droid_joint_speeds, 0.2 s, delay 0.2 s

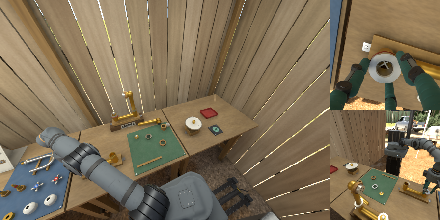R joints -80 41 69 34 -27 91 134, 492 481 99, 0 1 -100, 85 -53 0, 55. Torso joints 824. Base. Camera 17 135 810, 69 -31 -66, -41 -91 0

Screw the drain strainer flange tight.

[0.01, -0.02, 0.00, -0.01, 0.00, 0.01, -0.01, 0.46, 0.000, 0.000, 0.000, 0.00]
